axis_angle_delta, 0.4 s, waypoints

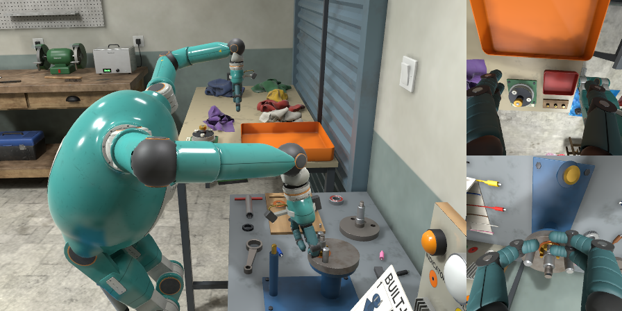R 514 -414 142, 21 -9 -97, -16 98 -13, 13, tips 0 -16 129, 12 14 131, -12 15 131. L 362 499 252, 1 0 -100, 0 -100 0, 126, tips 0 75 145, 12 -74 147, -12 -74 147. Base. Camera 344 -1220 726, 0 92 -38, 100 -1 -2

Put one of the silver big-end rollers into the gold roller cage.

right position: -0.1 0.0 1.8; gripper: 1.3; thumb: 0.0 0.0 0.0; index: 0.0 0.0 0.0; middle: 0.0 -0.1 -0.1
left position: 0.0 0.0 0.0
base: 0.0 0.0 0.0
